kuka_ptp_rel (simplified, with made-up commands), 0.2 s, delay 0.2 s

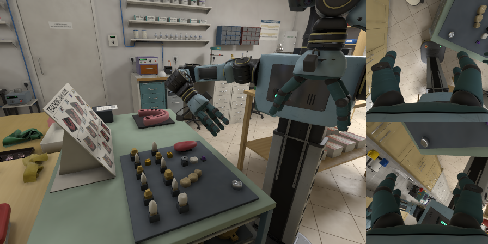R joints 65 73 -66 118 -50 68 -17, 380 -135 166, -15 78 -61, -67 -54 -52, 112, tips 19 -66 131, 19 66 131, -19 66 131, -19 -66 131. L joints 98 33 -66 106 -75 115 -13, 398 106 280, 0 0 -100, 0 -100 0, 112, tips 19 66 131, 19 -66 131, -19 -66 131, -19 66 131. Torso joints 712. Base. Camera 868 197 418, -64 -67 -37, -72 69 0

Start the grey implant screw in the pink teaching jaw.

R: PTP_REL {A1 7.43, A2 -3.84, A3 -6.68, A4 -2.08, A5 -7.93, A6 6.03, A7 -2.27}
